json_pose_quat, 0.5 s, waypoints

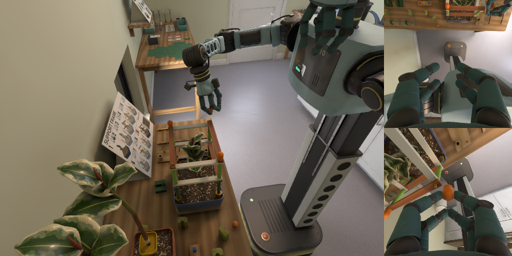R 419 -71 351, -29 17 -94, -52 -86 0, 15, tips 19 -15 129, 19 16 130, -19 5 127, -19 -5 127. L 224 141 654, 0 0 -100, 0 -100 0, 30, tips 19 23 131, 19 -23 131, -19 -23 131, -19 23 131. Base. Camera 564 592 834, -6 -76 -65, -99 12 -6
{"right": {"position": [0.419, -0.071, 0.351], "rotation": [0.044, -0.949, 0.264, 0.167], "gripper": 0.015, "thumb": [0.019, -0.015, 0.129], "index": [0.019, 0.016, 0.130], "middle": [-0.019, 0.005, 0.127], "ring": [-0.019, -0.005, 0.127]}, "left": {"position": [0.224, 0.141, 0.654], "rotation": [0.001, -1.000, 0.000, 0.001], "gripper": 0.030, "thumb": [0.019, 0.023, 0.131], "index": [0.019, -0.023, 0.131], "middle": [-0.019, -0.023, 0.131], "ring": [-0.019, 0.023, 0.131]}, "base": [0.000, 0.000, 0.000]}

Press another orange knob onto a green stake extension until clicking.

{"right": {"position": [0.421, -0.061, 0.359], "rotation": [0.044, -0.950, 0.262, 0.167], "gripper": 0.000, "thumb": [0.018, 0.008, 0.118], "index": [0.019, -0.020, 0.107], "middle": [-0.019, -0.020, 0.110], "ring": [-0.019, 0.020, 0.110]}, "left": {"position": [0.224, 0.140, 0.654], "thumb": [0.019, 0.023, 0.130], "index": [0.019, -0.023, 0.132], "middle": [-0.019, -0.023, 0.132]}}
